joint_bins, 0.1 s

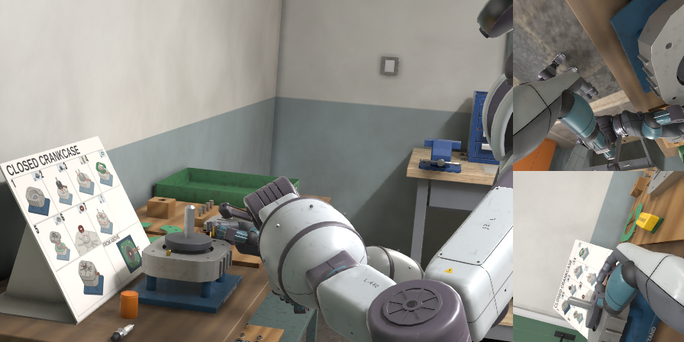R joints 33 20 -35 119 -49 -33 165, 699 1 972, 65 73 23, 76 -64 -10, 0, tips 25 46 134, 28 68 135, 9 56 78. L joints 64 56 -49 126 96 -68 147, 518 40 935, -5 -99 -16, 17 -17 97, 119, tips 21 14 152, 30 -130 154, 6 -130 154. Torso joints 439. Base. Camera 272 1553 1380, 21 -96 -17, -97 -23 7

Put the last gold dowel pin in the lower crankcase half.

126 126 130 128 129 130 126 0 128 128 128 128 128 128 128 128 128 128 128 128 128 128 128 128 255 128 128 128 128 128 128 128 128 128 128 128 128 128
